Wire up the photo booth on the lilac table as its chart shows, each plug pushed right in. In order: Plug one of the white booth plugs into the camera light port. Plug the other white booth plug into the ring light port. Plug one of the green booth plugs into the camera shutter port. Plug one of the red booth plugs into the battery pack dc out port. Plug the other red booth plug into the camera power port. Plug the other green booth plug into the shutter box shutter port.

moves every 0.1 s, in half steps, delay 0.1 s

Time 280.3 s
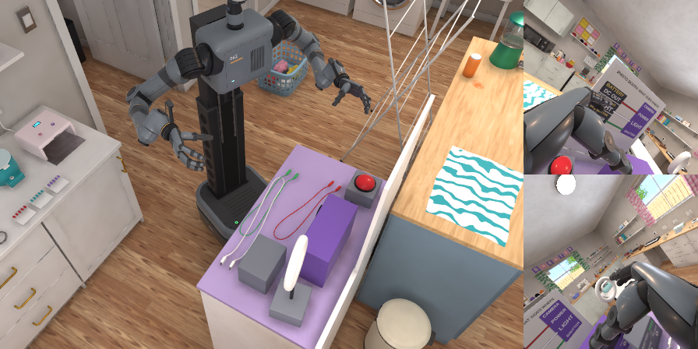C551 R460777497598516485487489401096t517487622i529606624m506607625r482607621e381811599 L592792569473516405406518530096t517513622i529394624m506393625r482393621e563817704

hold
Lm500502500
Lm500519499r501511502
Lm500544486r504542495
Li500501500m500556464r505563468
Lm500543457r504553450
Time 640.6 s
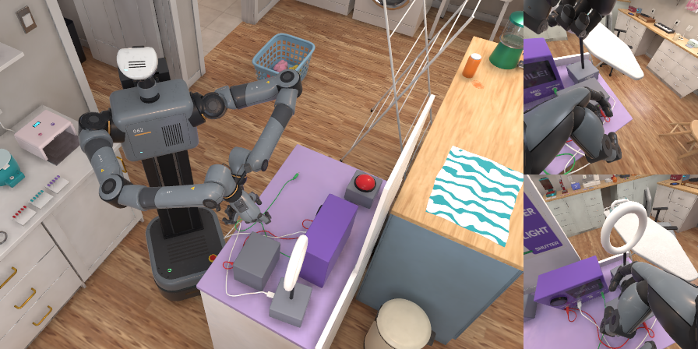C551 R505809457546575548536535413016t517525608i526569609m506544575r487540567e392788462 L467834469432570480442464573015t517476608i526431609m506456575r487460567e532770572

B470503419
R499500501 L499498501 B469503418
B468503418
B468503418
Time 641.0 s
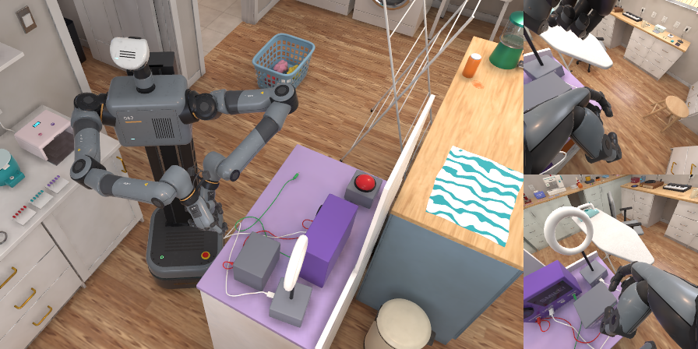C551 R471809448556575535513535407016t517525608i526569609m506544575r487540567e364788481 L438834470429570498462464585015t517476608i526431609m506456575r487460567e527770553

L501500501 B469503417
B469503418
B469503420
B470503421
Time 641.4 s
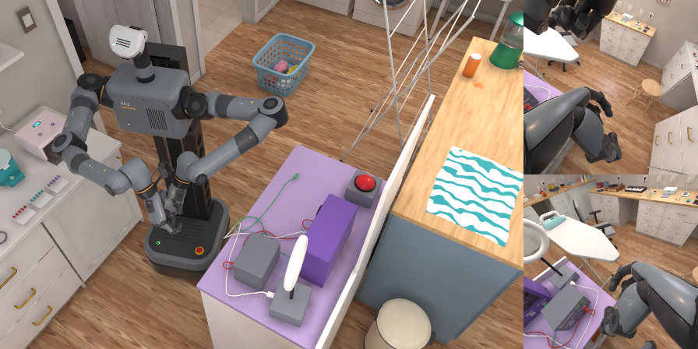C551 R437809448563575520488534407016t517525608i526569609m506544575r487540567e341788508 L410834477431570516485464592015t517476608i526431609m506456575r487460567e518770535

B471503423
B472503425
B473503429
B474502432
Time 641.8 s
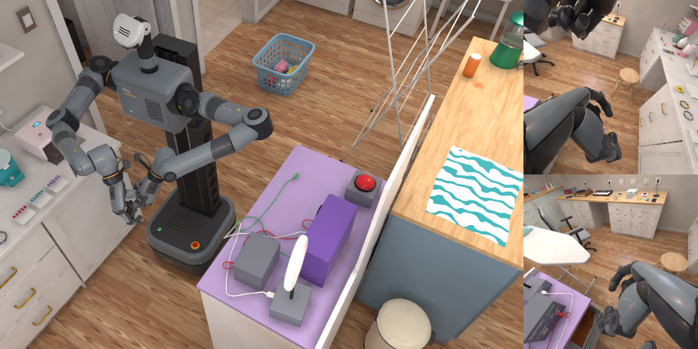C551 R405809456566575504466534412016t517525608i526569609m506544575r487540567e327788538 L387834491437570532507464593015t517476608i526431609m506456575r487460567e504770521

B475502436
B477502438
B478502441
R501500499 B480502446
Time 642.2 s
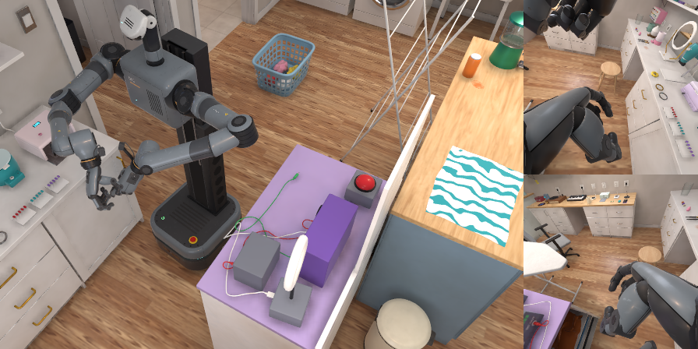C551 R384809467566575492451534420016t517525608i526569609m506544575r487540567e321788565 L372834505443570543524464590015t517476608i526431609m506456575r487460567e491770512

B482502452
L501500499 B484502457
B486502462
R501500499 B488501467
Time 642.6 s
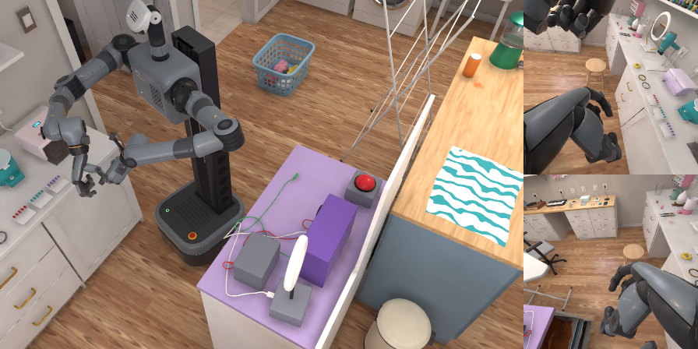C551 R366809481564575481438534429016t517525608i526569609m506544575r487540567e320788586 L360834520451570552539464585015t517476608i526431609m506456575r487460567e480770507

L501500499 B490501474
B492501479
R501500499 B495501484
R503500497 L501500499 B497501489
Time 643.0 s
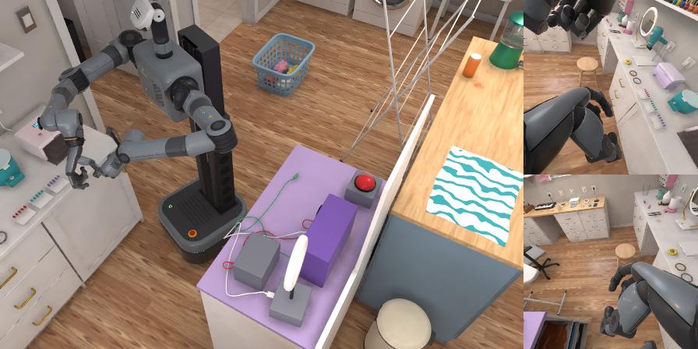C551 R359809487562575477434534434016t517525608i526569609m506544575r487540567e321788597 L357834526455570555544464582015t517476608i526431609m506456575r487460567e474770506

hold
B495501502
B487501512
B478501525
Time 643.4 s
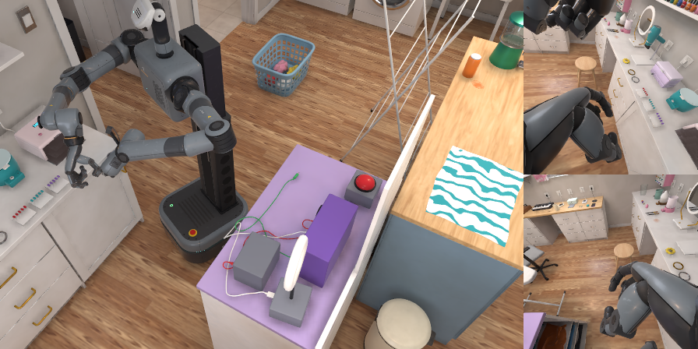C551 R358809488562575476433535435016t517525608i526569609m506544575r487540567e322788600 L356834528456570556546464581015t517476608i526431609m506456575r487460567e474769506

R510494507 L508496506 B470500540
R513494505 B462499553
L510496502 B454497563
L507498499 B448496569
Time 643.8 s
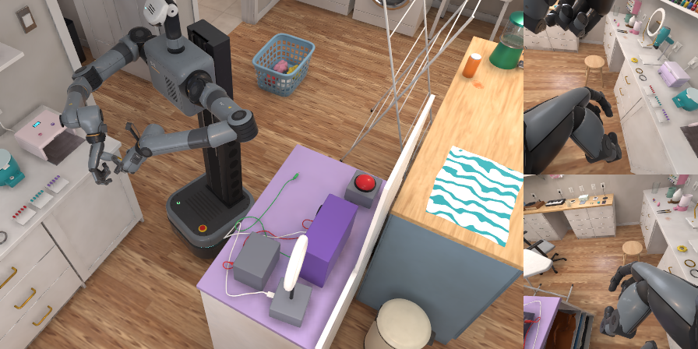C551 R383809493564575481439535429016t517525608i526569609m506544575r487540567e334788600 L377834532451570552538464585015t517476608i526431609m506456575r487460567e492769518

R506498503 B443495572
B438495573
B434494576
B432493578
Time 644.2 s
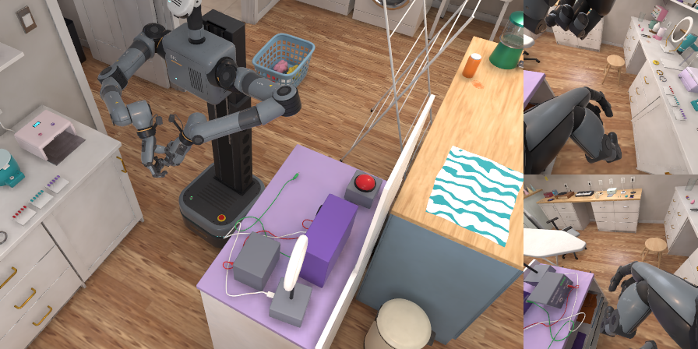C551 R430809505566575495454535418016t517525608i526569609m506544575r487540567e359788600 L416835542442570541520464591015t517476608i526431609m506456575r487460567e530769551

B430493578
B430493574
B431493572
B434493569
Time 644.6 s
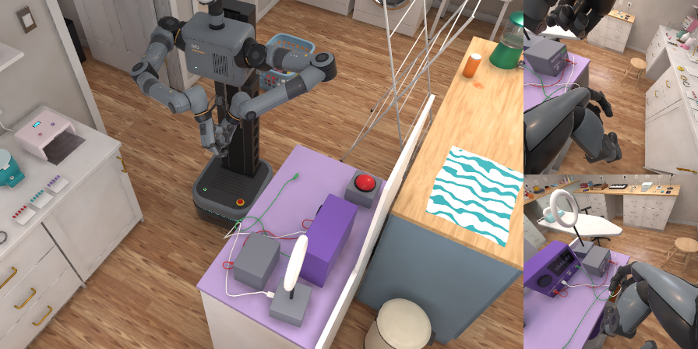C551 R481809531565575510475534410016t517525608i526569609m506544575r487540567e388788607 L458834564433570526498464593015t517476608i526431609m506456575r487460567e566769598

B437494562
B441495556
B447496550
B454496545
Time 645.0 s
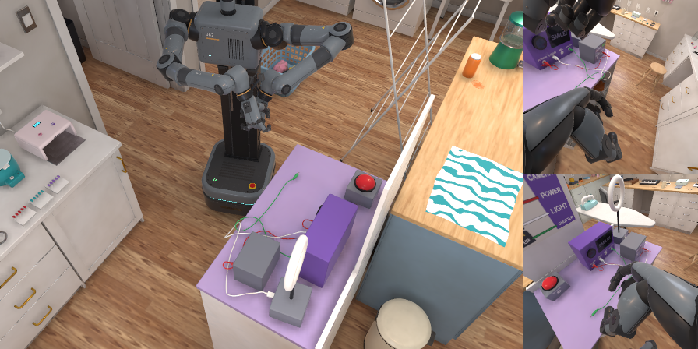C551 R514809560562575522491534406016t517525608i526569609m506544575r487540567e413788620 L486834589430570513482464592015t517476608i526431609m506456575r487460567e589769648

R493502496 L494502497 B461497538
B468497529
B476498519
B486498510
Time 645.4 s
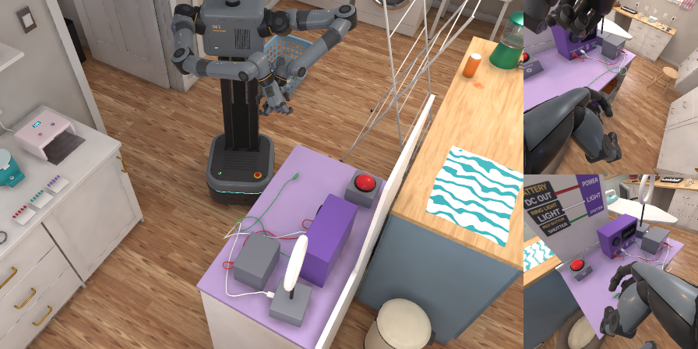C551 R536809587559575530505534406016t517525608i526569609m506544575r487540567e427788630 L505834611429570503469464588015t517476608i526431609m506456575r487460567e597769682

R493502493 L495500494 B495498502
R493502490 L495502491 B503498505
B512498516
B522499534
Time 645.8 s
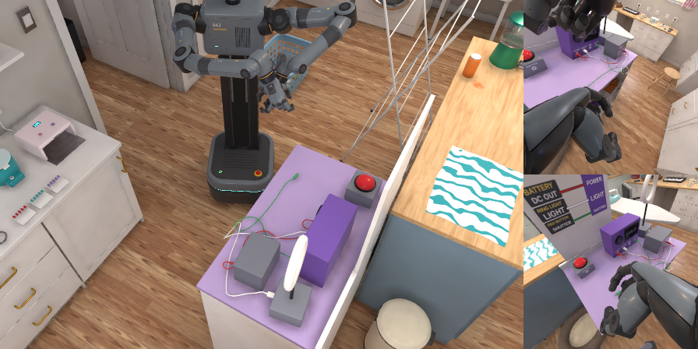C551 R536809589559575531506534406016t517525608i526569609m506544575r487540567e428788633 L505834613429570503468464588015t517476608i526431609m506456575r487460567e598769687

R506502497 L506502497 B531500552
R509504497 B538501567
R509504497 B544502575
R504502499 B549504582
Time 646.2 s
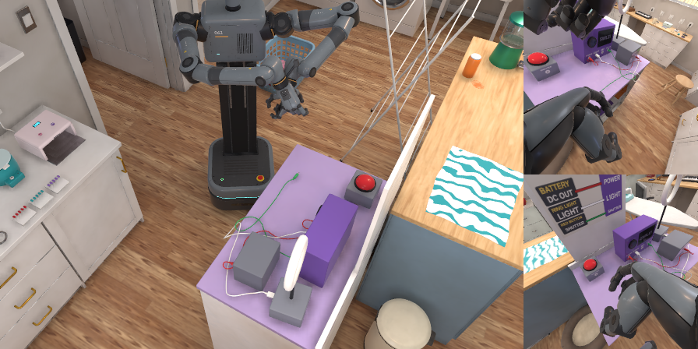C551 R553809583555575538517534408016t517525608i526569609m506544575r487540567e438788616 L519834603429570494458464583015t517476608i526431609m506456575r487460567e601769687

R501500501500498500500 B553505587
L501500501 B556506588
B557506586
B556506583
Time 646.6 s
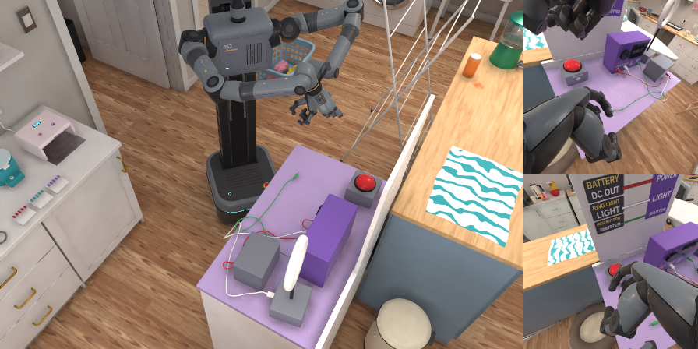C551 R581809581545575549536534413016t517525608i526569609m506544575r487540567e464788588 L543834594432570480441464573015t517476608i526431609m506456575r487460567e607769694

B553506578
B549506570
R498498504 B544505561
B538504549
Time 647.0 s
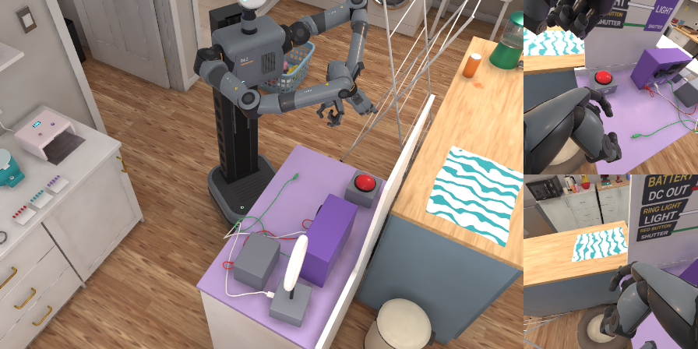C551 R616809588531575559557535426016t517525608i526569609m506544575r487540567e497788566 L576834590439570463425464555015t517476608i526431609m506456575r487460567e611769703

R497498500 B530503537
B521503524
R493496501 L494498500 B511503512
R491496503500502500500
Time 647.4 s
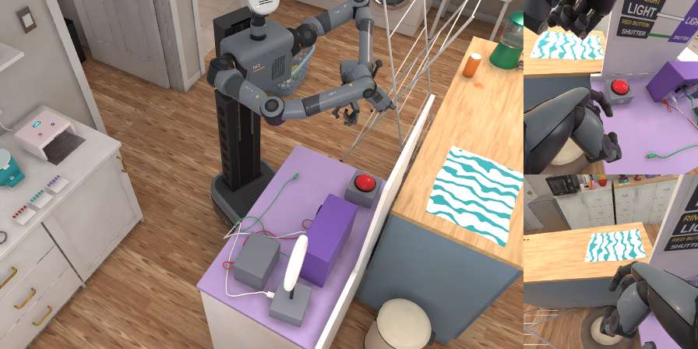C551 R630809592525575562565535432016t517525608i526569609m506544575r487540567e518788557 L591835590443570457420464547015t517476608i526431609m506456575r487460567e613769707

L493496501
R494496500
hold
hold
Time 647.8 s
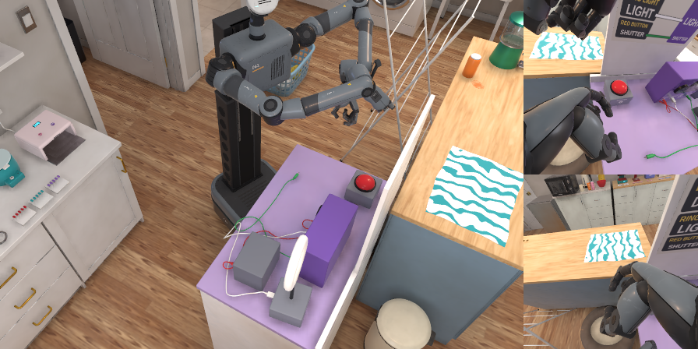C551 R629809591525575561564535432016t517525608i526569609m506544575r487540567e518788556 L590834590443570457419464547015t517476608i526431609m506456575r487460567e614770706

hold
hold
R497498503
hold
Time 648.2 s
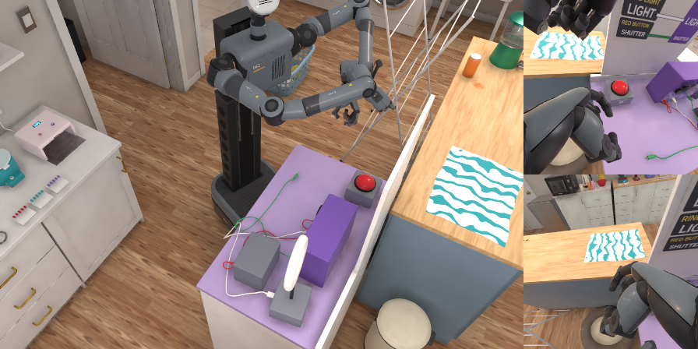C551 R630809591525575562564535432016t517525608i526569609m506544575r487540567e518788556 L591834590443570457419464547015t517476608i526431609m506456575r487460567e614770706

hold
R486510491500498500500 B500500500
R471520484499496499500
R457530475499494499500
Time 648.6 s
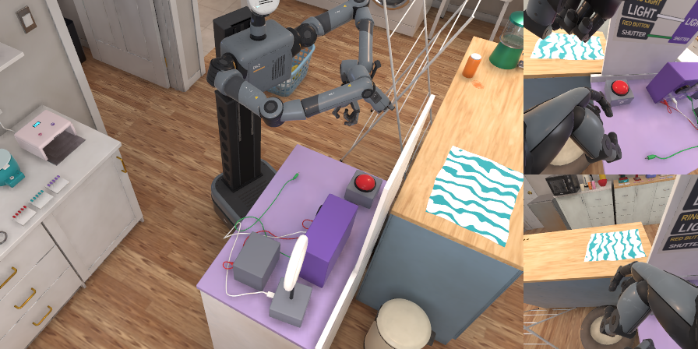C551 R629810591525575562565535432016t517525608i526569609m506544575r487540567e518789555 L591834590444570457419464547015t517476608i526431609m506456575r487460567e614770707

R447534470500494497500
R434542466500494497500
R427548464497494497500
R423550465497494497500
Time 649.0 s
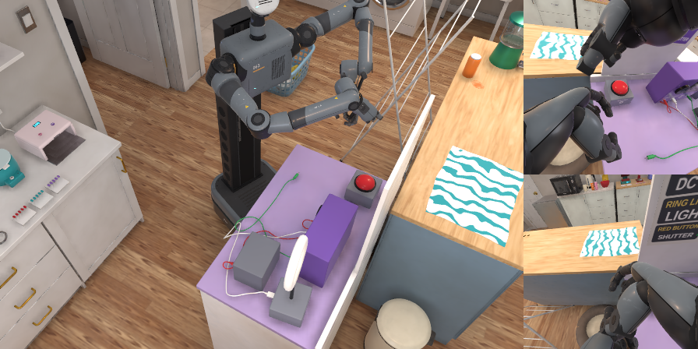C551 R617817585524575562568533434016t517525608i526569609m506544575r487540567e506796547 L590834590443570457419464547015t517476608i526431609m506456575r487460567e614770706

R420550465497494497500
R420550465497494497500e412540476
R419548467496496496500e410538483
R419548469494498497500
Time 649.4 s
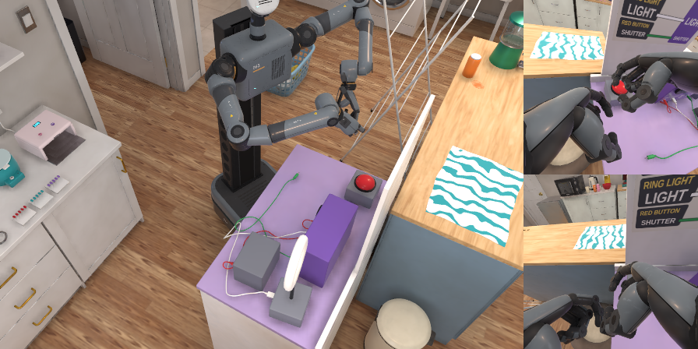C551 R598830576524576561572528436016t517525608i526569609m506544575r487540567e487805539 L590834590443570457419464547015t517476608i526431609m506456575r487460567e614769707

R419550469494498497500
R420550471494498497500
R419548472493500498500 L500502497
R417548474493500498500 L502514487501502501500
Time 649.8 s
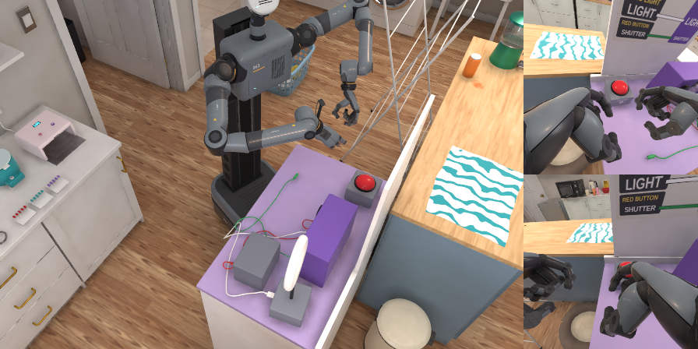C551 R582840570526578558573523436016t517525608i526569609m506544575r487540567e466810537 L590834590443570457419464547015t517476608i526431609m506456575r487460567e614770707

R417550476492500500500 L504528475503504503500
R420552477492502500500 L508544468503502503500
R420552477492502500500 L515556466503502503500
R419552478490502501500 L525570468503500500500
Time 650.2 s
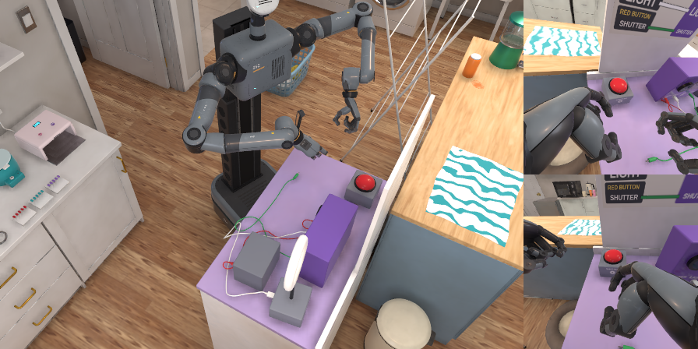C551 R561852564528581551572517433016t517525608i526569609m506544575r487540567e445809540 L592842584441570459421461548015t517476608i526431609m506456575r487460567e618777701

R420554479490502501500 L532580473
R423558482490502501500 L536588483499496499500
R427562484489502503500 L540588490
R441568487489502503500 L540584495497494497500
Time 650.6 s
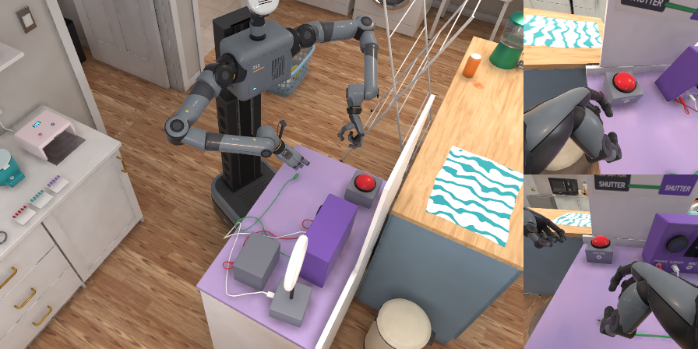C551 R546863559528585545571513431016t517525608i526569609m506544575r487540567e428804546 L598857579441570459421461547015t517476608i526431609m506456575r487460567e621789694

R459570492491502503500 L538578500496492496500
R483564497494500500500 L533566499497492497500
R503550500 L523550501499494499500
R507528502499500501500 L514526500
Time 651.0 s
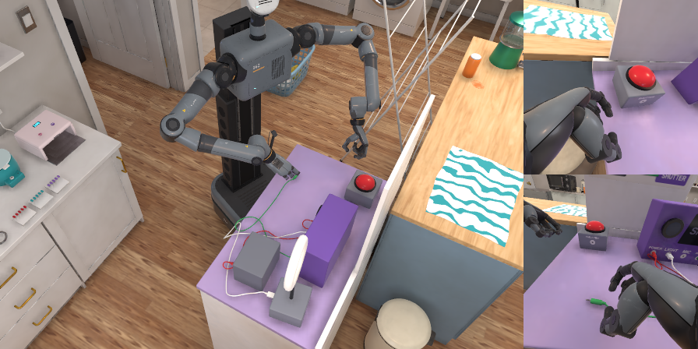C551 R537879557528588539571508430016t517524608i526569609m506544575r487540567e422805550 L606876578445570455418463544015t517476608i526431609m506456575r487460567e621798692

hold
R500500500
hold
hold
